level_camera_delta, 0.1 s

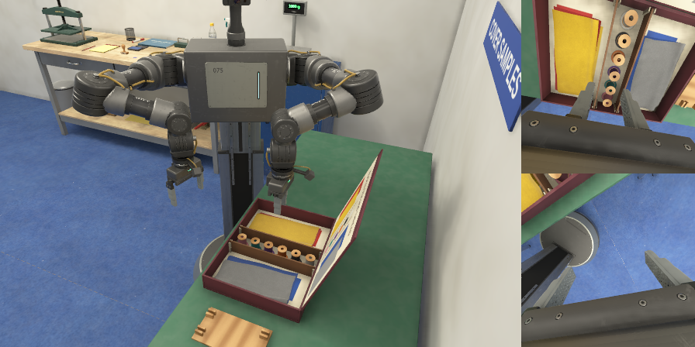R -245 750 997, -1 100 1, -62 0 -79, 110. L 66 745 925, 0 100 0, -39 0 -92, 41. Base. Camera 1752, 0 56 83, 100 0 0

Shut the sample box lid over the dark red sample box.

R500500501500500500500 L500500501500500500500 B449500499
